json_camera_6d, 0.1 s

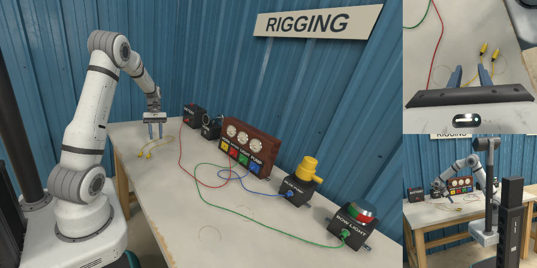R -226 15 907, 8 99 -7, -92 5 -39, 35. Base. Camera 497, 13 -90 -42
{"arm": {"position": [-0.226, 0.015, 0.907], "rotation": [0.386, -0.095, -0.918, -0.919, 0.049, -0.392], "gripper": 0.035}, "base": [0.000, 0.000, 0.000]}

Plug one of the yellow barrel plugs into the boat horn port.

{"arm": {"position": [-0.241, 0.043, 0.869], "rotation": [0.186, -0.104, -0.977, -0.982, -0.060, -0.180], "gripper": 0.035}, "base": [0.000, 0.000, 0.000]}
